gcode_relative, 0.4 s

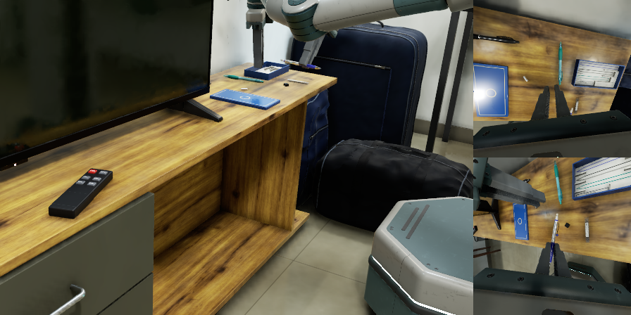R 596 -59 82, 10 54 -84, -15 -82 -55, 9. L 723 -8 72, -2 -14 -99, 29 -95 13, 14. Base. Camera -54 1576 453, 43 -82 -37, -87 -48 6

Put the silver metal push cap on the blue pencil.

T1 G91 G1 X0.0 Y0.0 Z0.0 A0.0 B0.0 C0.0 S0.0
T2 G91 G1 X7.6 Y57.9 Z-26.2 A5.4 B-0.7 C17.9 S13.7
